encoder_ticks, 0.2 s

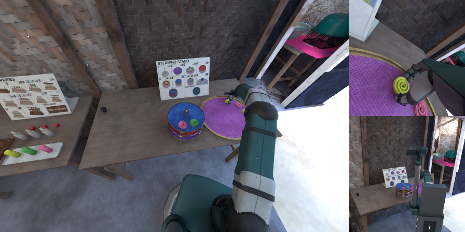R joints -4 63 57 24 0, 816 70 22, 0 0 -100, 100 8 0, 49, tips 15 14 124, 21 78 126, 4 77 125. Torso joints 565. Base. Head 24 53. Camera 8 203 708, 55 25 -80, 41 -91 0
2000,2760,2694,2318,2045,49,15,14,124,21,78,126,4,77,125,565,0,0,2048,2323,2649

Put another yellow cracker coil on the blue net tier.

2000,2740,2702,2330,2046,34,16,24,123,21,71,124,4,71,124,565,0,0,2048,2323,2648
